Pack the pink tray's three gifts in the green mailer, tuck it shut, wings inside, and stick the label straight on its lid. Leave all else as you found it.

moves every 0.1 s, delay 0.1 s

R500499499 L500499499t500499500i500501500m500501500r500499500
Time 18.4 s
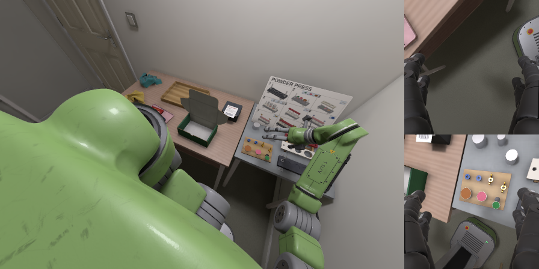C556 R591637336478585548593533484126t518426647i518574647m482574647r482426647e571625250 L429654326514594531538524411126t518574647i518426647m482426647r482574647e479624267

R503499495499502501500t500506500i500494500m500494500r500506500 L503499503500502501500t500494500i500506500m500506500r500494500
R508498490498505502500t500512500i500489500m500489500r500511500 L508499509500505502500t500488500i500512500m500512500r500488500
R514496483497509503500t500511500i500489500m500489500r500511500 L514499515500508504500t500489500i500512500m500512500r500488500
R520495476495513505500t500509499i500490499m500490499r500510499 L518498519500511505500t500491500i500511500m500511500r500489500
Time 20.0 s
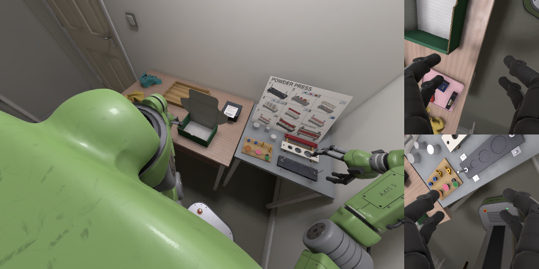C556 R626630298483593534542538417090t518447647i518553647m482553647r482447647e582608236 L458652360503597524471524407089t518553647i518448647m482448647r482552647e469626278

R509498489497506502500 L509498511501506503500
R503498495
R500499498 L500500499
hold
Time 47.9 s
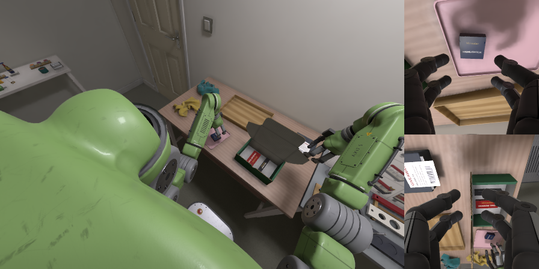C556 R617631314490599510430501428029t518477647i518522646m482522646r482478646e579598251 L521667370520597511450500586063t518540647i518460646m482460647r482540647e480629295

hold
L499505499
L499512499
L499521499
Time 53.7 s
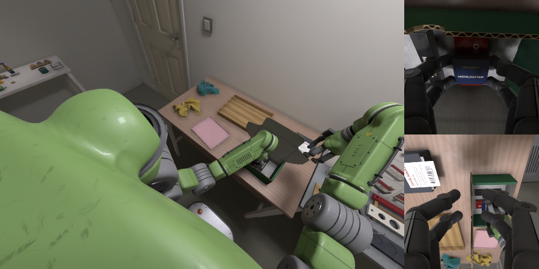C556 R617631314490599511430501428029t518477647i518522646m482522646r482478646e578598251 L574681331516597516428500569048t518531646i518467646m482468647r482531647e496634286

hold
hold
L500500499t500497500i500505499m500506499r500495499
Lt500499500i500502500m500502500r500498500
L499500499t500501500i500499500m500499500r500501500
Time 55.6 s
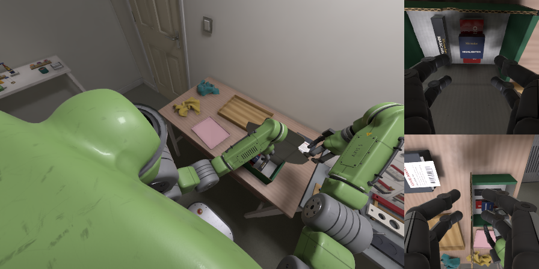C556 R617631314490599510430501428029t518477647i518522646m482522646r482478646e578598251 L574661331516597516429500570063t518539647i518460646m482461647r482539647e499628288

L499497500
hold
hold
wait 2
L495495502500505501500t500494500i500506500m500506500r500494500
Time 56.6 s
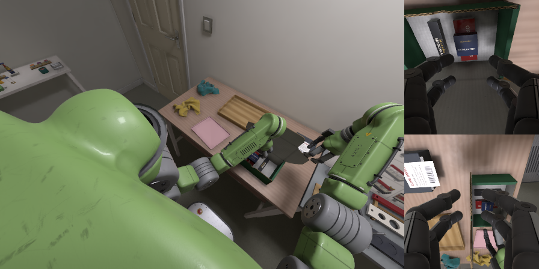C556 R616631314490599511430501428029t518477647i518522646m482522646r482478646e578599251 L570656334516598513441499581041t518528647i518471647m482471647r482529647e498624290

L485482512500519503500t500499500i500501500m500501500r500498500
L485482511500518503500t500496499i500505499m500505499r500495499
L485482511500518503500t500486496i500519494m500519494r500480493
L485482511500518502500t500500501i500500501m500500501r500501501
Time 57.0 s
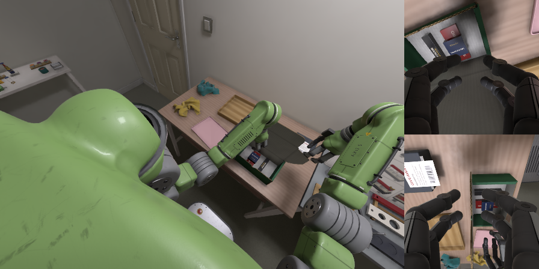C556 R616631314490599510430501428029t518477647i518522646m482522646r482478646e578599251 L564649339515598509465497594027t518521646i518479645m482479646r482521646e497618293

L485482511499519502500
L484483511499519502500
L484482512500519502500r500505501
L485482511500518502500t500501500
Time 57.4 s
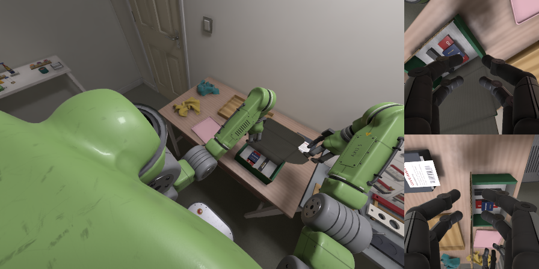C556 R616631314490599510430501428029t518477647i518522646m482522646r482478646e578599251 L557642344514599504492497600028t518522647i518478646m482478647r482522647e495611296

L486482511500518501500
L489484512500519501500
L493486512500519501500
L502489513499518500500
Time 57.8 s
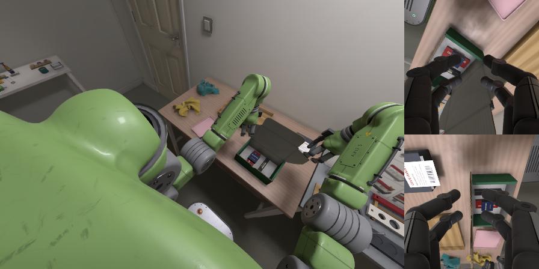C556 R616631314490599511430501428029t518477647i518522646m482522646r482478646e578599251 L552635350513599500520498598029t518523647i518477647m482478647r482523647e495602299

L509493514499518500500
L515495515500519500500
L518496515500519500500
L519496515500518499500
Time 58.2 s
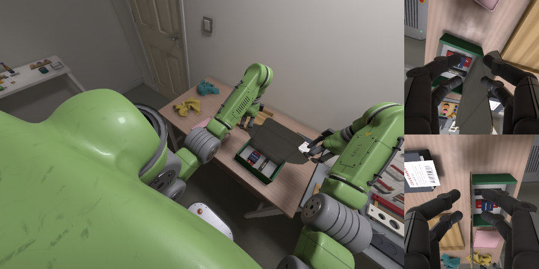C556 R616631314490599510430501428029t518477647i518522646m482522646r482478646e578599251 L557632356512599495546499589030t518523647i518477647m482477647r482523647e501595307

L519496514500518499500
L516496512500516499500
L513497510500513499500
L507498505500507499500
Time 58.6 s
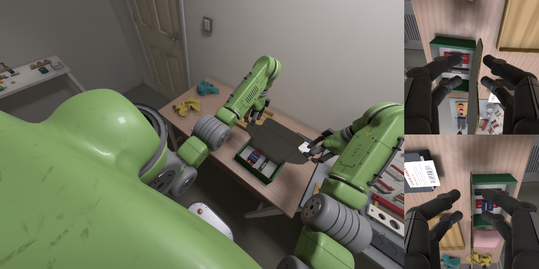C556 R616631314490599510430501428029t518477647i518522646m482522646r482478646e578599251 L564631362510599490567500575030t518523647i518477647m482477647r482523647e508590314

hold
L499499499
hold
hold
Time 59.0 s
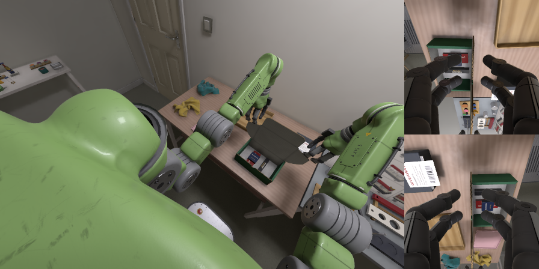C556 R616631314490599510430501428029t518477647i518522646m482522646r482478646e578598251 L566630363510599490570500572030t518523647i518477647m482477647r482523647e508589314

hold
R499505500499501500500t500505500i500495500m500495500r500505500e500500501 L500506499t500494500i500505500m500505500r500495500
R497511501e499503501 L501513498
R496518502t500505500i500495500m500495500r500505500e498509500 L501519497501501500500t500494500i500505500m500505500r500495500e501508498
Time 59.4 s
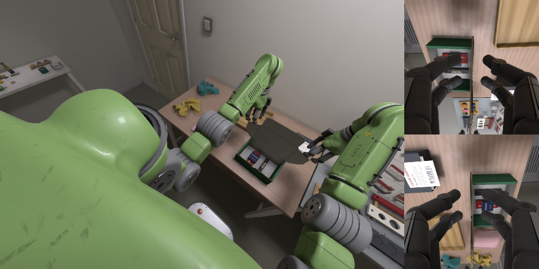C556 R616632314490599510430500429025t518480647i518520647m482520647r482480647e578599251 L566632363510599490569500572025t518520647i518479647m482479647r482521647e508591314

R497521502t500505500i500495500m500495500r500505500e499506501 L501521497t500494500i500505500m500506500r500494500e501510498
R497519501t500505500i500495500m500495500r500505500 L501519497500500500500t500495500i500505500m500505500r500495500
R497516500t500505500i500495500m500495500r500505500 L501516497t500494500i500505500m500506500r500494500
R498510500t500505500i500495500m500495500r500505500 L501510498t500495500i500505500m500506500r500494500
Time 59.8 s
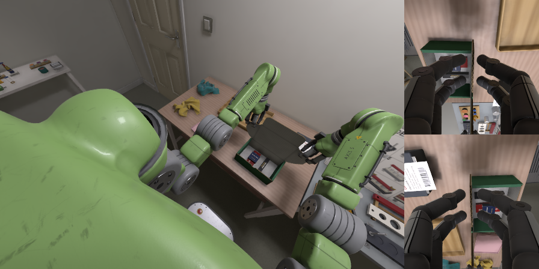C556 R615640315490599509430500429012t518486647i518514647m482514647r482486647e576602250 L567640362510599490570500572011t518513647i518485647m482486647r482515647e508595313

R499505500t500505500i500495500m500495500r500505500 L500505498t500495500i500505500m500506500r500494500
Rt500505500i500495500m500495500r500505500 L499501499t500494500i500505500m500506500r500494500
Rt500505500i500495500m500495500r500505500 Li500505500m500506500r500494500
Rt500505500i500495500m500495500r500505500 Lt500500499i500503500m500501500
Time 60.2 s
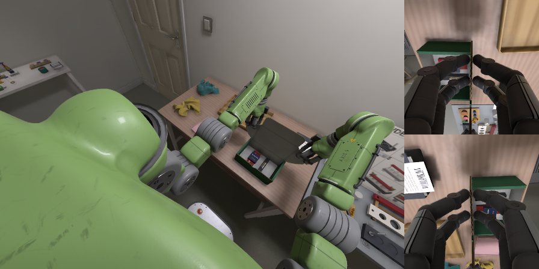C556 R615642315490599510430500429001t518492647i518509647m482509647r482491647e576603250 L567643362510599490570500572001t518507647i518490647m482491647r482508647e508596313

Rt500507496i500490495m500490495r500510495 Lt500487493i500520490m500520489r500481490
Rt500520488i500472482m500472482r500528482 Lt500474483i500536475m500537474r500465474
Rt500530478i500458466m500458466r500541467 Lt500466475i500545462m500546460r500455460
Rt500532476i500456463m500456463r500543464 Lt500467476i500544463m500545461r500456462
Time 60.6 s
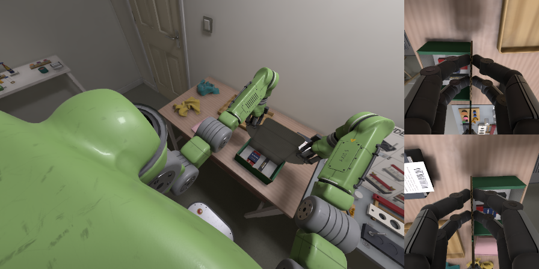C556 R615643315490599510430500429000t518494646i518507646m482507646r482494646e576603250 L567643362510599490570500572000t518505646i518493646m482493646r482506646e508596313

Rm500457464 Lt500468477m500545462r500457463
Rt500531478r500542465 L498498499
R499498498 L498498499
hold
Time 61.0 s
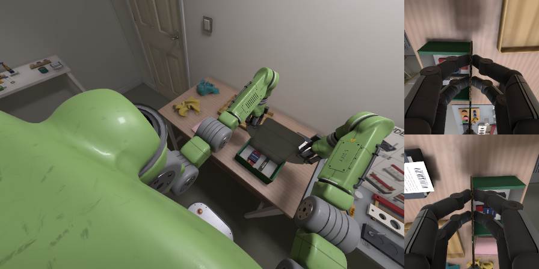C556 R615642315490599510430500429000t518495645i518507646m482506646r482494645e576603250 L567642362510599490570500572000t518505645i518493646m482493646r482505646e508596313

R500499498
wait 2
R499499497500504500500 L498499498500496500500
R498498496500509500500 L497499497500491500500
R496498495500514500500 L495499496500486500500
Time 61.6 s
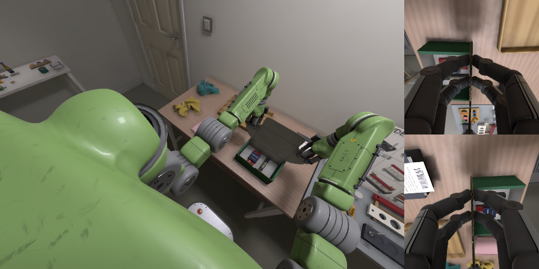C556 R614642315490599510427500432000t518495645i518507646m482506646r482494645e576604249 L567642361510599491567500574000t518505645i518493646m482493646r482505646e507597312

R495498495500517499500 L495499495500482500500
R494499495500519499500 L495499494500481500500
R494499495500520500500 L495499494500480500500
R494499496500520500500 L496499494500480500500
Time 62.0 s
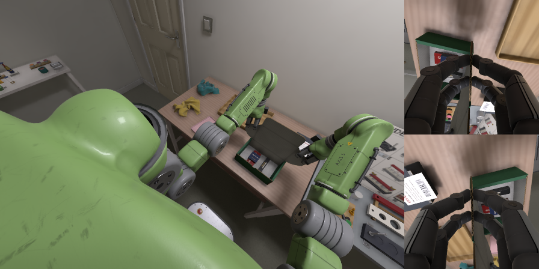C556 R613642314494599512412501452000t518495645i518507646m482507646r482495645e573608247 L565642360513599494547500588000t518505645i518493646m482493646r482505646e505601309

R494499497500520500500e494503497 L497500493500480500500
R494500497500520500500e494500495 L497500493500480501500
R493499497500520500500 L497500493500480501500
R493499497500520500500 L498499493500480500500
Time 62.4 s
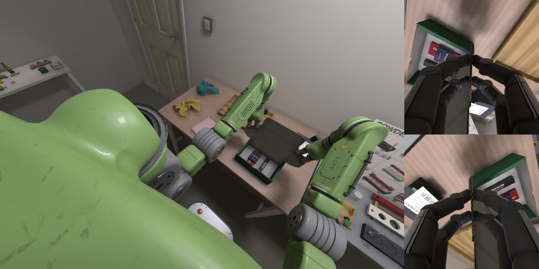C556 R610643313497599513402500479000t518495645i518507646m482507646r482495645e570610245 L564643357514599498519500598000t518505645i518493646m482493646r482505646e504605306

R493499498500520500500 L498499493500480500500
R494499499500519500500 L499499493500480500500
R493499500500519500500 L500500493500480500500
R493499500500520500500e495500500 L500499493500480500500
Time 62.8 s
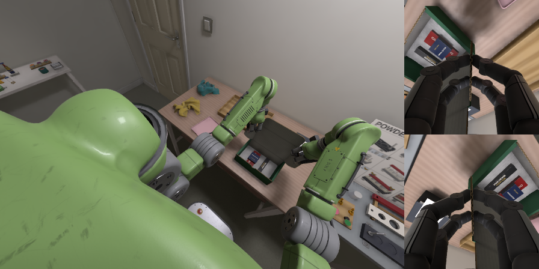C556 R608643313501599514400500507000t518495645i518507646m482507646r482495645e568613245 L564643355514599502490500600000t518505645i518493646m482493646r482505646e503608303

R493499500500520500500e495500501 L500499493500480500500
R493499500500520500500e496501501 L501499493500480500500
R493500501500520500500r500541466 L502500493500481500500
R494498502500519500500 L502499493500481500500
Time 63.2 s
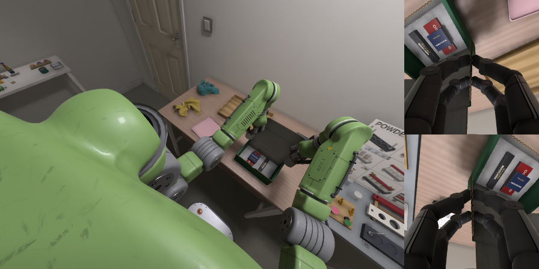C556 R605642313505599513407500536000t518495645i518507646m482507646r482495645e566613245 L565642352513599505462500593000t518505645i518493646m482493646r482505646e503610301

R494499502500519500500e497498503 L502499494500480500500
R494499502500520500500e497497502 L503499494500480500500
R493499502501520500500 L503499493500481500500
R492500501503519498500 L501500492502481498500
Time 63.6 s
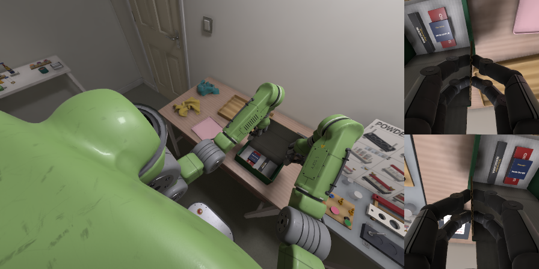C556 R603642314508599511420500561000t518495645i518507646m482507646r482495645e564613245 L566643350511599509437500578000t518505645i518493646m482493646r482505646e504612300

R491501499505518496500 L499501490504482496500
R488503495507516494500 L495504488506484493500
R486504492510514492500 L493505486509486490500
R485507489513510490500 L490508485511490487500
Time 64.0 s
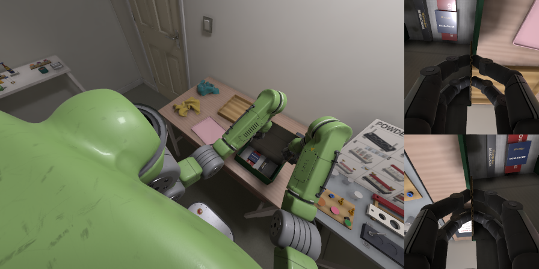C556 R599644314518597516438499578000t518495645i518507646m482507646r482495645e558621240 L566644346516597519420501560000t518505645i518493646m482493646r482505646e499621293

R485510487514506488500 L488510484512494486500
R486511487514503487500 L487512485513497486500t500469478
R487512487514501486500 L487514487514499486500
R489514488514500486500 L488516489515501486500
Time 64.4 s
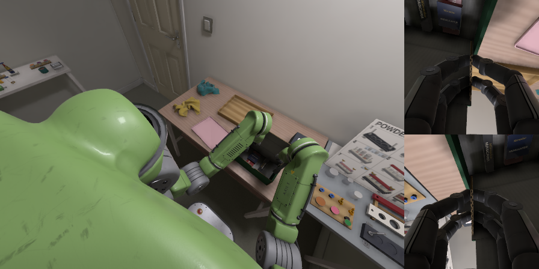C556 R594648310536587533443492582000t518495645i518507646m482507646r482495645e549635224 L562648341532587538416508554000t518505645i518493646m482493646r482505646e483635281

R490515488514499485500 L489517490515502487500
R491516489513497484500 L489518490515502488500
R492516489512496484500 L490518492516503489500
R494515490510495485500 L491517494516505491500
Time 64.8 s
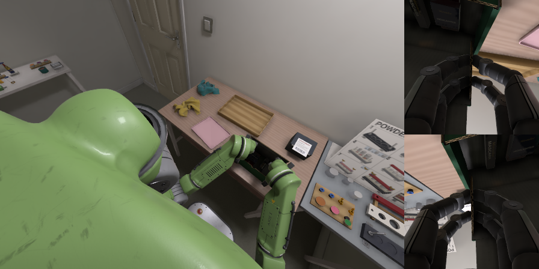C556 R590654305552570550439490578000t518495645i518507646m482507646r482495645e543641202 L558654337548570553420510559000t518505645i518493646m482493646r482505646e463641269

R496512492507495487500 L492514496514506493500
R498507496504496491500 L495509498509504496500
hold
hold
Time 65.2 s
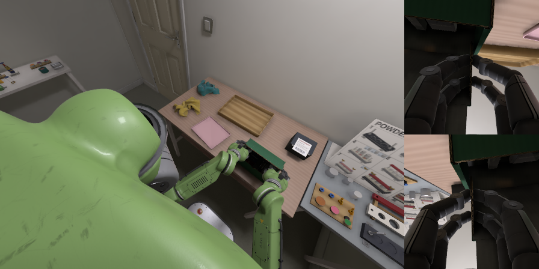C556 R589658303558556559432493573000t518495645i518507646m482506646r482495645e542642193 L556658336557556560424507565000t518505645i518493646m482493646r482505646e453641265

hold
hold
hold
R500499500
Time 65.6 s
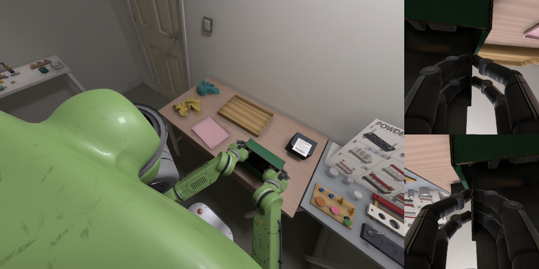C556 R589658303558556559432493573000t518495645i518507646m482507646r482495645e542642192 L556658336557556560424507565000t518505645i518493646m482493646r482505646e453641264

hold
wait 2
Lt500483491i500526485m500527484r500475485
L499500500500500500500t500501500i500501500m500501500r500499500
Li500499500m500499500r500501500
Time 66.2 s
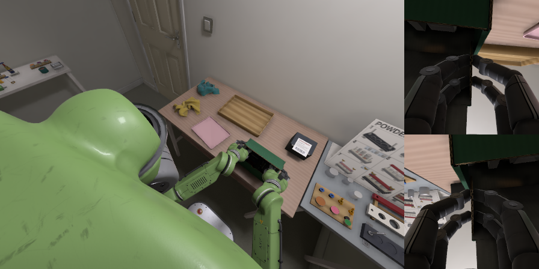C556 R589658303558556559432493573000t518495645i518507646m482507646r482495645e542642193 L555658336557556560424507565000t518506646i518493646m482493647r482506646e453641264

L499500500t500501500i500499500m500499500r500501500
Lt500500499i500498499m500499499r500501499
L499500500t500501499i500498499m500499499r500502499
Lt500508499i500492500m500492499r500509499
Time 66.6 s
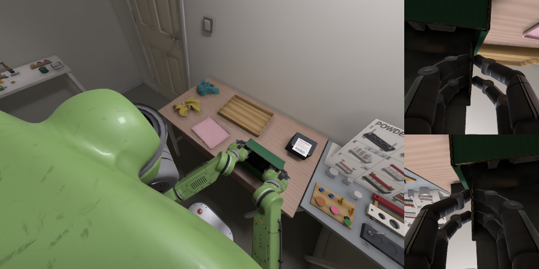C556 R589658303558556559432493573000t518495645i518507646m482506646r482495645e542642193 L555659337557556560424507565002t518509646i518491646m482490647r482508646e453641264

Lt500515500i500487501m500486500r500514501
L499498499t500516500i500489501m500488500r500512501
Rt500530479i500456463m500456463r500541467 L497496497t500507501m500494501
L491491492t500500501m500499500
